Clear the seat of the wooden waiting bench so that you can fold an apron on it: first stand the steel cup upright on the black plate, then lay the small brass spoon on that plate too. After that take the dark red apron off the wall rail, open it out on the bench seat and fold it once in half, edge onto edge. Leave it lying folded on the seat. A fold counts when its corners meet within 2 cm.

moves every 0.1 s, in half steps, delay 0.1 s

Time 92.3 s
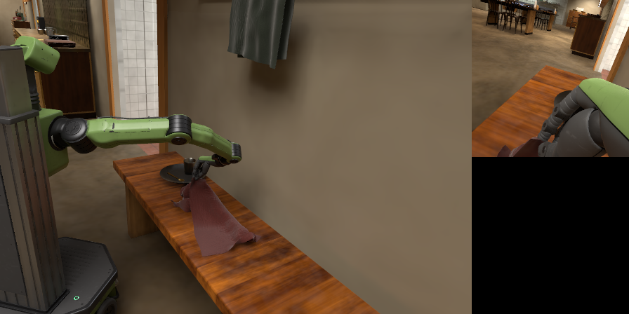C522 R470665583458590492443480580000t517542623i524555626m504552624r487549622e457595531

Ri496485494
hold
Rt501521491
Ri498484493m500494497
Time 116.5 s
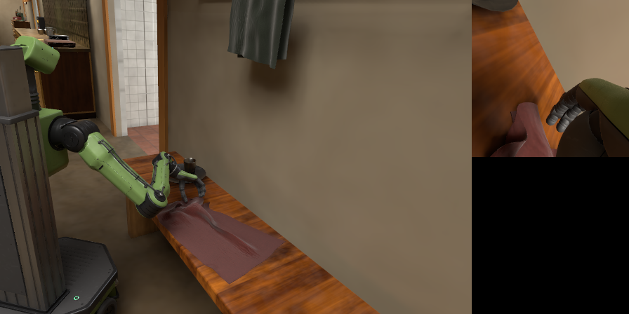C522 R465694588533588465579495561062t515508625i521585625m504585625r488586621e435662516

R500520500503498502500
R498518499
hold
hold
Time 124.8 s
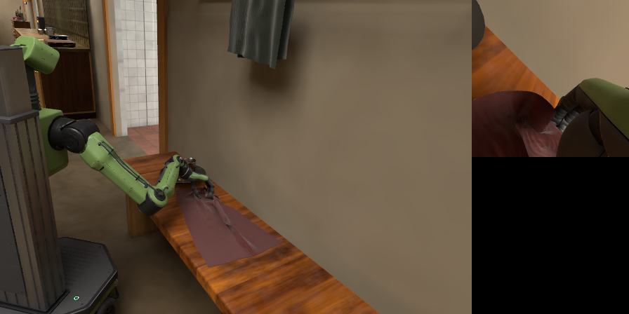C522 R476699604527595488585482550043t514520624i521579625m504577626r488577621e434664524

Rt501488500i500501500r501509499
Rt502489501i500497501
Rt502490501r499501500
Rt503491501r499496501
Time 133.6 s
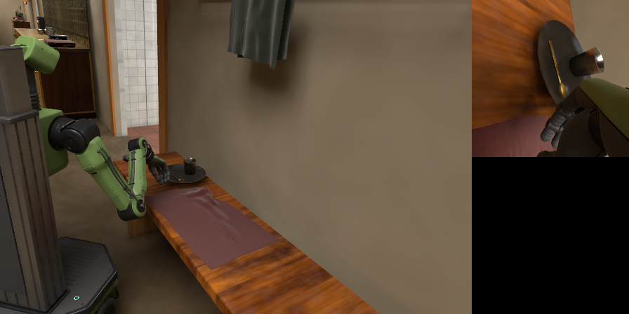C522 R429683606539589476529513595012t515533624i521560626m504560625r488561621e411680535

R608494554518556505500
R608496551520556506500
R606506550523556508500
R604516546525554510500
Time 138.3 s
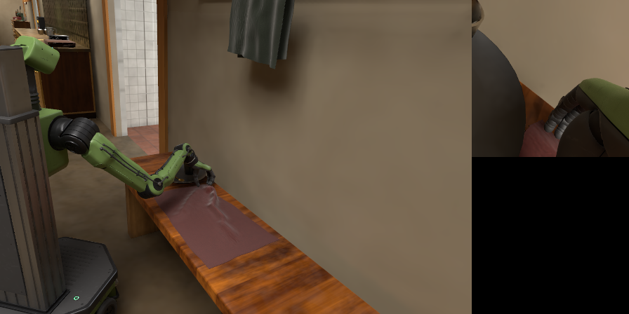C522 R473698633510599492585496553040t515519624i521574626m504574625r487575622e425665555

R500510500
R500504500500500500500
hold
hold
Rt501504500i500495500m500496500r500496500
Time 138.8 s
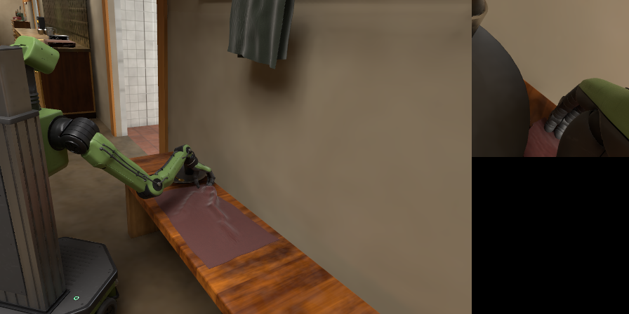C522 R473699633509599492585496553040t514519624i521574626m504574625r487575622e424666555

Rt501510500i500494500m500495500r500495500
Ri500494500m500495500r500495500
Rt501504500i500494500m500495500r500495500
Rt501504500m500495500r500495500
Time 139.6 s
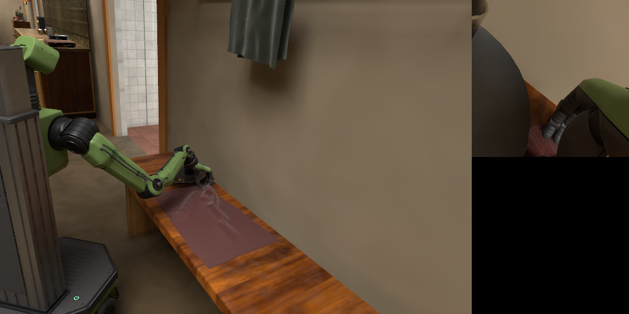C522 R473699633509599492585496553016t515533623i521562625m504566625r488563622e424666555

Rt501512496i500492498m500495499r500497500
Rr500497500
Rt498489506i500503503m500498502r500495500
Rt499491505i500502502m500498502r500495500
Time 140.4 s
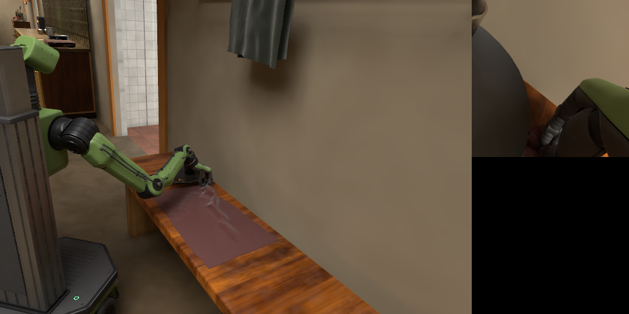C522 R473699633510599492585496553000t515540624i520554626m504556626r487552622e424666554

Rt500505500i501494499m500494499r500495500
Rt500505500i501493498m500493499
Rt500505499
Rt501509497i499493498m500498499
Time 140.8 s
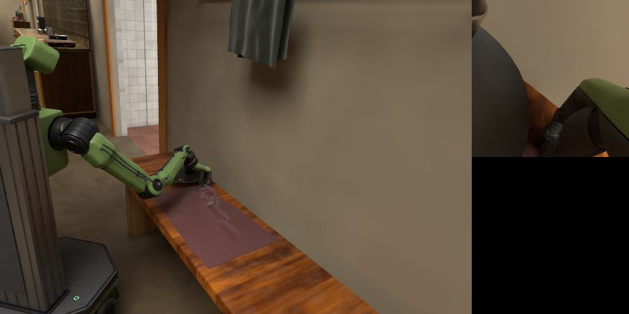C522 R473699633510599492585496553000t515542625i522551626m504549626r487547622e424666554

R501506498t502518493i498488496m501496497
Rt503524490i497485494m501494497
Rm501494497
hold
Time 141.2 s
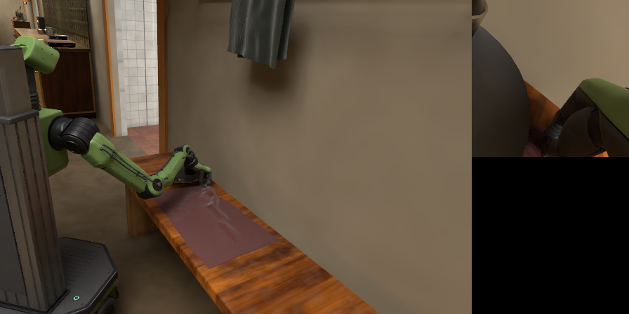C522 R473699633510599492585496553000t511544624i518550625m504550626r487547622e424666554

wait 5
Rt505518493i502488495m500496497r500503500
Rt504499499i503502500m500507499r499511501
Rt503476501i501521501m500522500r499527502
Rt504474501i501527500m499531502r500528501
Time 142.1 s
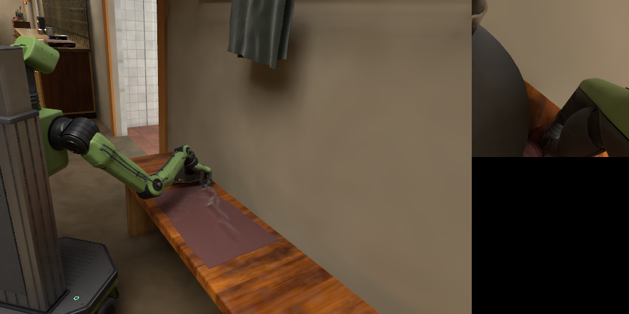C522 R473699633510599492585496553000t512545624i519551626m504552625r487551622e424666554

Rt502471500i501526500m500521500r501518499
Rt502476499i502523498m500510499r501510498
Rt502480499i502516498m501502499r501506498
Rt502486498i501506499
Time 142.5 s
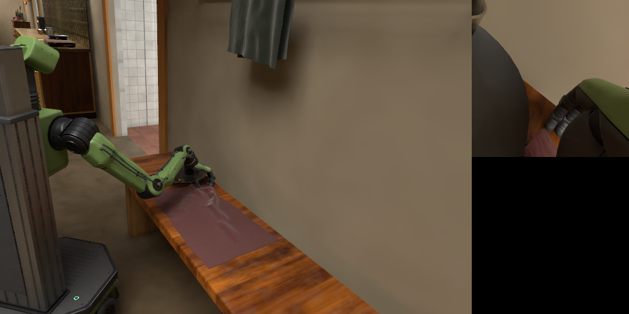C522 R473699633510599492585496553047t514518624i521580625m503580626r487578622e424666554

Rt501491499i500496501r500501500
Rt501495500i499493502
Rt501499501i499495501
Rt501501501
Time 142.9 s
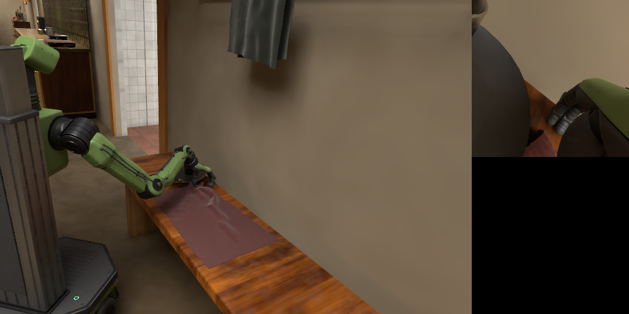C522 R473700633510599492585496553061t515505623i521583625m504580626r488581621e424666555

Rt501502501i500499500
Rt501503501
Rt501504501
Rt501505501
Rt501506501
Rt501507500
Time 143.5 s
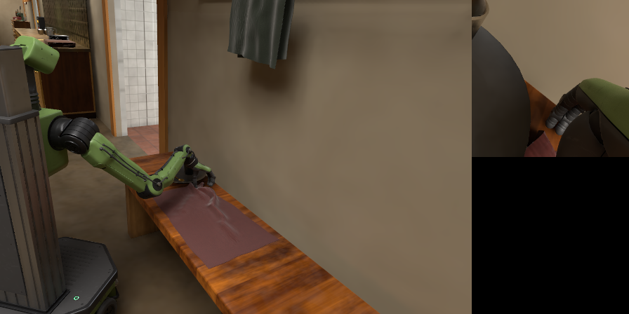C522 R473699633509599492585496553057t515509625i521580626m504580626r488581622e424666555

Rt501508500
Rt501508500
hold
Rt502506500
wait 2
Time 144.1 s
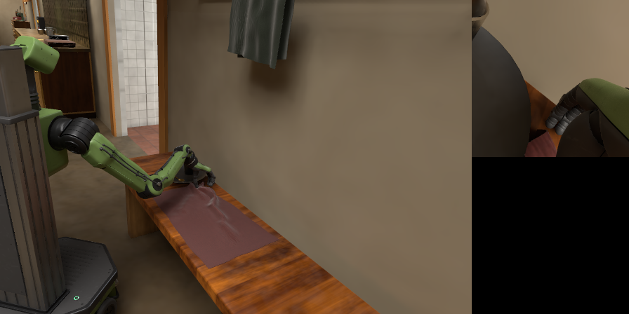C522 R473699633509599492585496553051t515514625i521580626m504580626r488581622e424666555

hold
R502506497
R502508497t501506500i500496500m500495500r500496500
Rt501512500i500488500m500488500r500488500
Ri500488500m500488500r500488500
Rt501506499i500497499m500499499r500494500
Rt501502500i500497500m500497500r500498500
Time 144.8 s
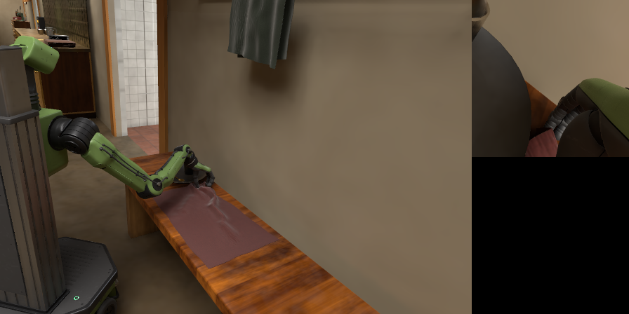C522 R473699633509599492585496553033t514522625i521569626m504569626r488570622e424666555

Rt501502500i500498500m500499500r500496500
Rt502510498i500493499m500495499r500494500
Rt503519495i500489497m500494498
Rt503522494i500488497m500493498r500496500
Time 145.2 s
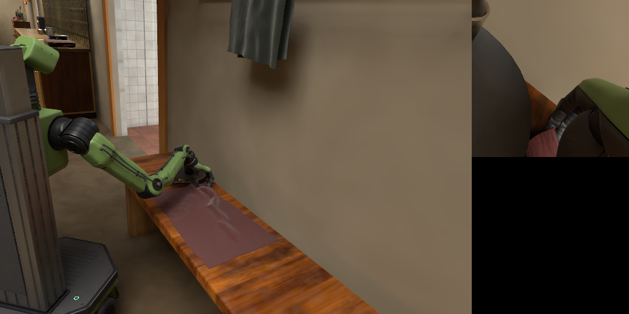C522 R473699633509599492585496553029t514523624i521567625m504568625r488566622e424666555

hold
Rt501508498i500495499m500496499r500497500
Rt500503500m500497500r500496500
Rt500497502i500499501m500499501r500496500
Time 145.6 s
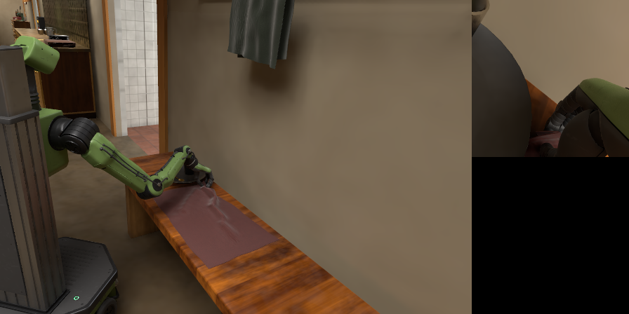C522 R473700633509599492585496553003t516541620i521557623m504561623r488562622e424666554

Rt499496502i500500501r500496500
Rt500500501i500497500m500498500r500497500
Rt500504499i499496499m500497500r500497500
Rt501506498i499494498m500496499
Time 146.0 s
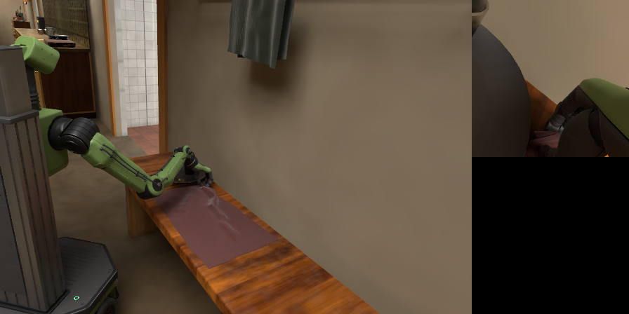C522 R473700633510599492585496553004t516540621i521557624m504559624r488557622e424666554

Rt501509497i499493498m500496499r500498500
Rt501511496i500492497m500496499
Rt501512496i500491497m500496499r500498500
Rt501513496m500496499
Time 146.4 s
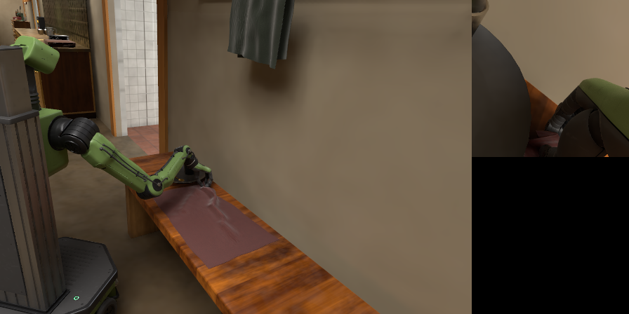C522 R473700633510599492585496553001t516540622i520556624m504557624r488555622e424666554

R500504500t501513495i499490497m500496499
Rm500495499r500498499
Rt501514494i500489496r500497499
Ri500489496m501495498
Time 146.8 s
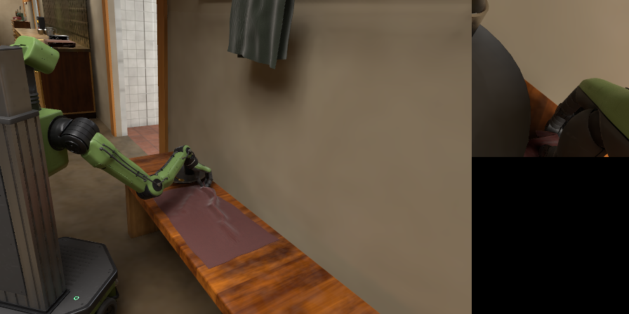C522 R473700633510599492585496553000t516540622i520556625m504556624r487554622e424666554

Rm501495498
Rt501515494r500498500
Ri499489496
hold
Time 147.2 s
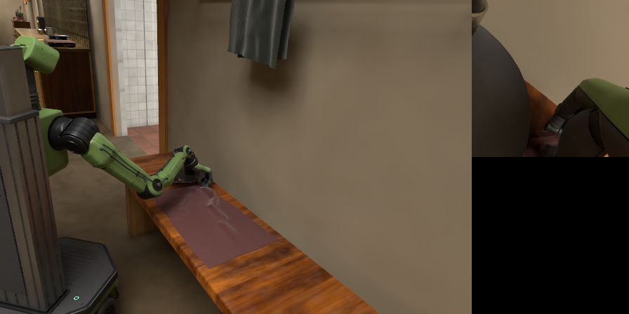C522 R473700633510599492585496553000t516540622i521555625m504555624r487553622e424666554

Rm500495498
Ri499488496
R499504497500500500500t501516494r500498499
R494494491502498497500m500494498
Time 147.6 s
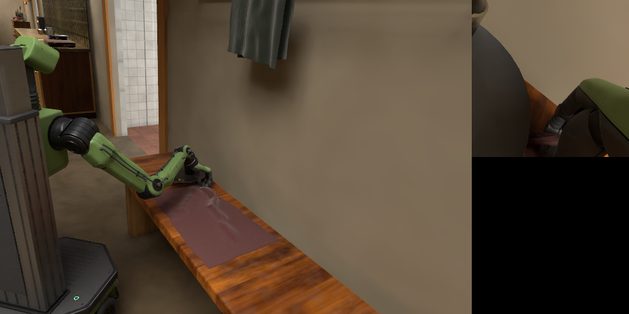C522 R473700633510599492585496553000t516540623i521555625m504555625r487552622e424666554

R486482481504496493500
R476468472508494488500t502517494i500488495r501498500
R466458460510492485500t501515495i500489496
R460454451511490483500t501513496i500490496m501495498
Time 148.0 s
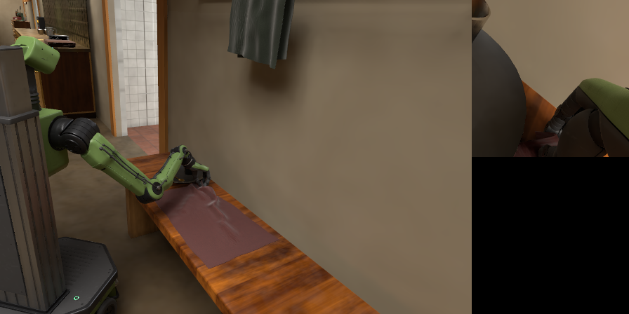C522 R471696629515599496583489555000t516539623i521555625m504554625r487551622e425668547

R455456445511490483500t501515495i499489496r500498499
R452460443510488485500t501517493i499487495m501493497
R446466444508488488500t501518493i498486495
R442478444506488492500r500499500
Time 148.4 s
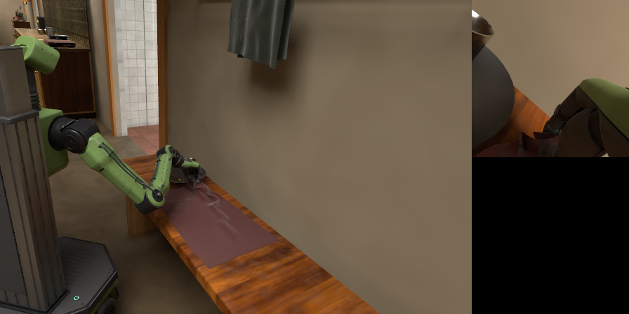C522 R462686618527596507576474560000t516540623i522555626m504555626r487549621e430667528

R439490444503486495500m500492496
R438506449500486500500t502519492i500486494
R437522455497486505500r500499500
R438536460496486509500
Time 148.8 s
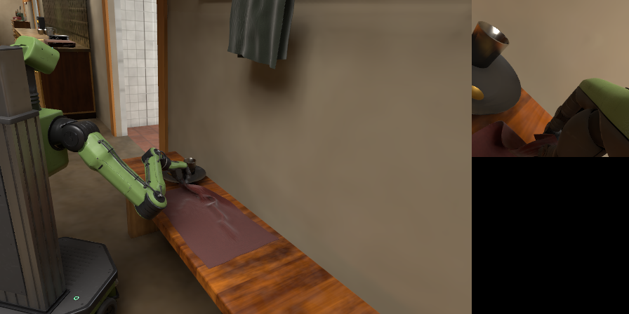C522 R449683606530595513568470567000t516540624i520555626m504555626r487548621e435661512

R441544462497486512500t500513495i499490496m500494497
R443548466497486512500t500511497i499491497m500494498
R445546470497486512500t500508497i499492497m500495498
R452532475498490511500
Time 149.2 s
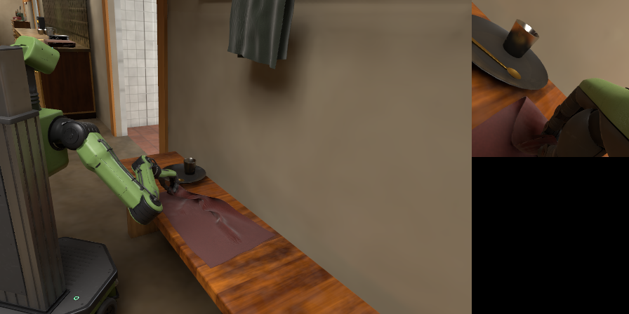C522 R436692598521597513563476574001t516539624i521555626m504555626r487548621e433660502

R460514480500492507500
R476504489t499510497
hold
hold
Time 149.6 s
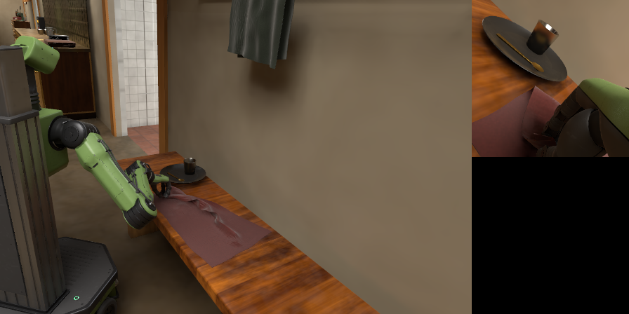C522 R428695593515598513559480578001t517537624i521554626m504553625r487548621e430661497

R500502500500500500500
R500502500
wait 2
R497504501499500502500
R493510503
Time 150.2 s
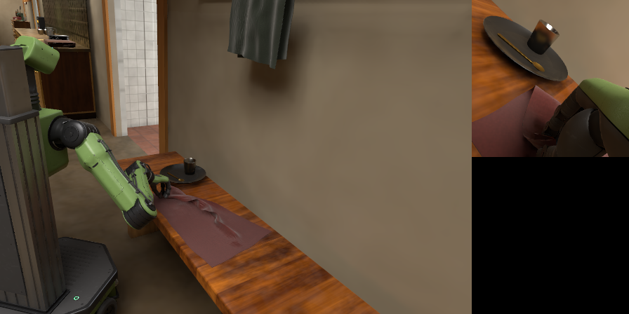C522 R428696593515598513559480578001t517537624i521554626m504553625r487548622e429661497

R493510503
R493510503499498502500
R496508502t499505498i500498499m500502500r500505501
Rt498495499i500508500m500511501r500511501
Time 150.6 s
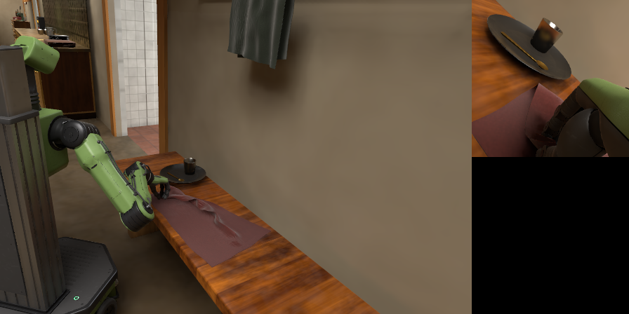C522 R427697594514598512559482579002t517537625i521554626m504552625r487547621e427664497

Rt498489500i500514500m500516501r499520501
Rt499487500i500514500m500514500r501517500
Rm500510500r501512499
Rt500497500m500506500r501510499
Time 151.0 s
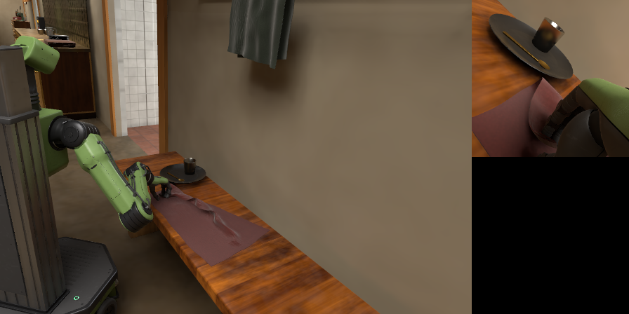C522 R427698594514598512558482579024t515528624i521566625m504567625r487565622e426664497

Rr501508499
Rm500501500
Rm500497500r500500501
Rr499496501
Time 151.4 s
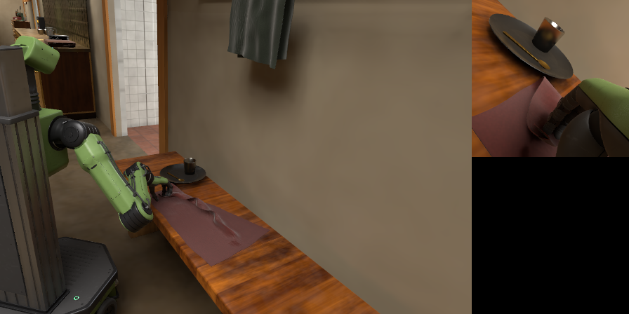C522 R427698594514598512558482579032t515524624i521569625m504573625r489575621e426664497

Rm500497500
Rr499497500
hold
Rr500499500
hold
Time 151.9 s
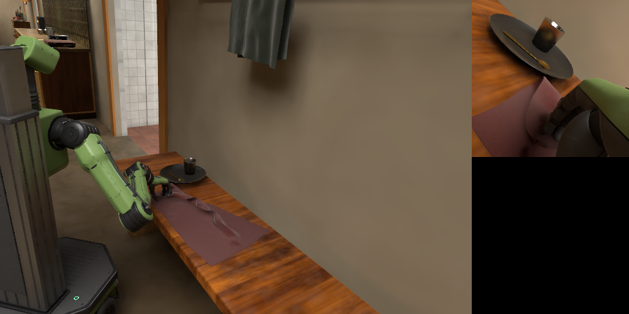C522 R427698594514598512558482579030t515524624i521569625m504569625r487570621e426664497

hold
R498478499499502497500
R498456499499506494500
R503448499494514494500
R507450500489522495500
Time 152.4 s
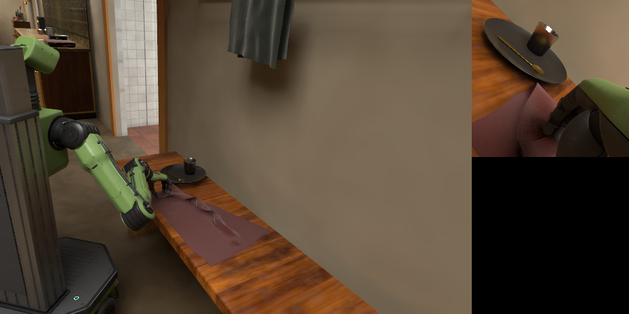C522 R427692593517598511561481577030t515524624i521569625m504569625r487570621e427664499

R502458504479520498500
R494466506470512501500
R488476507466492496500
R487482505465470491500
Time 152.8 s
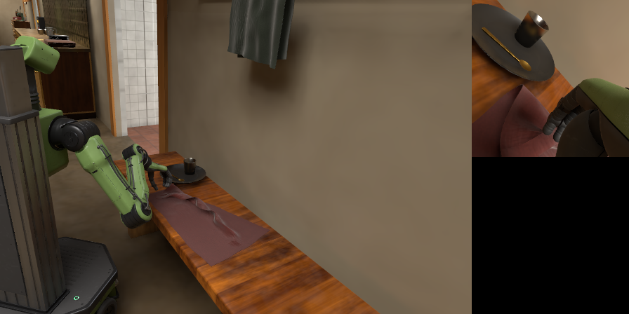C522 R426684594518598493568493573030t515524624i521569625m504569625r487570621e421674516

R493488503468458486500
R498490503474454482500
R502492504476456482500
R505494503479458481500
